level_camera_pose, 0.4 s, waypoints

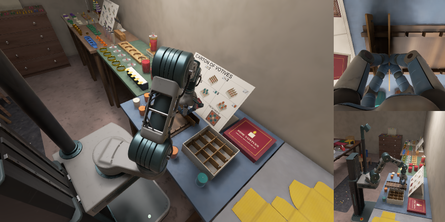R 127 636 587, 0 100 0, -99 0 15, 5, tips 0 -12 157, 12 0 157, 0 12 157, -12 0 157. Base. Camera 694, 3 73 68, 100 -4 0
R532659397500600500401500515005t500500500i500500500m500500500r500500500 B500500500

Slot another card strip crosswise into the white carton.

R532654397500600500401500515000t500514492i480500487m500478486r520500487
